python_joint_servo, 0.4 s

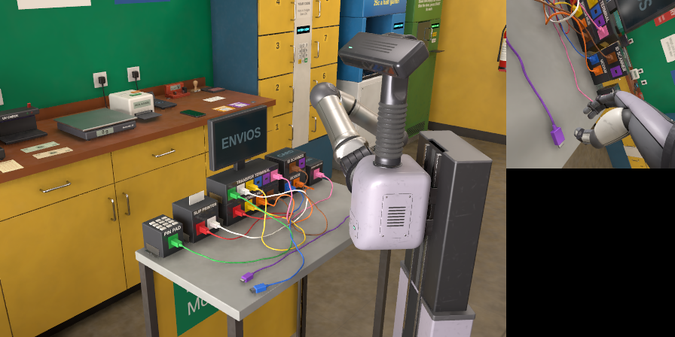R joints 150 49 -124 125 -84 88 16, -38 -487 941, -9 -20 -97, 88 -47 1, 26, tips 13 20 104, 20 58 105, 6 59 105, -8 34 55. Torso joints 742. Base. Camera 422 1127 1617, -4 -93 -36, -100 4 -1
arm.servo_j([2.609, 0.861, -2.156, 2.188, -1.474, 1.535, 0.277])
arm.gripper.move(0.026)
arm.move_thumb(0.013, 0.020, 0.104)
arm.move_index(0.020, 0.058, 0.105)
arm.move_middle(0.006, 0.059, 0.105)
arm.move_ring(-0.008, 0.034, 0.055)
torso.move(0.742)
base.move(0.000, 0.000, 0.000)

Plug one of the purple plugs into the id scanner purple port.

arm.servo_j([2.593, 0.940, -2.115, 2.186, -1.352, 1.507, 0.290])
